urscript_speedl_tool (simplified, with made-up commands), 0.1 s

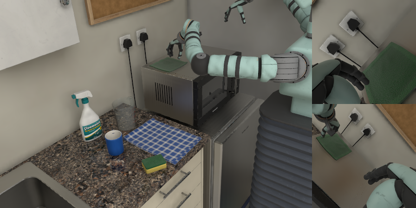R 371 389 1491, 0 100 0, -77 0 64, 81, tips 13 -10 103, 18 89 104, 3 90 105. L 62 548 1478, -9 99 7, 74 11 -66, 36, tips 13 -15 104, 18 -64 105, 3 -64 105. Camera 871, -4 49 87, 100 7 0

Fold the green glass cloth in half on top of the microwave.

right: speedl(in_tool([-0.004, 0.000, 0.000, 0.00, 0.00, 0.00]), a=5)
right: rq_move(0)
right: set_thumb([0.000, 0.000, 0.000])
right: set_index([0.000, 0.000, 0.000])
right: set_middle([0.000, 0.000, 0.000])
left: speedl(in_tool([0.095, -0.033, 0.016, 0.03, 0.08, 0.11]), a=5)
left: rq_move(142)
left: set_thumb([0.000, 0.000, 0.000])
left: set_index([0.000, 0.000, 0.000])
left: set_middle([0.000, 0.000, 0.000])
